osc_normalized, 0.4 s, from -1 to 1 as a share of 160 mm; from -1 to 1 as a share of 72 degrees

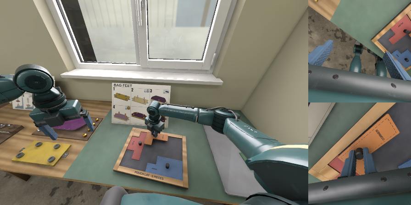R 494 -154 49, 1 -1 -100, -86 -52 0, 16. L 437 181 274, 0 0 -100, 0 -100 0, 110. Base. Head -18 36. Camera 113 -27 585, 77 -25 -59, -31 -95 0

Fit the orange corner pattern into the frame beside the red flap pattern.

[-0.004, 0.008, -0.043, 0.003, 0.010, 0.006, 1.00, 0.000, 0.000, 0.000, 0.000, 0.000, 0.000, -1.00, 0.000, 0.000, 0.000, 0.000, 0.000]
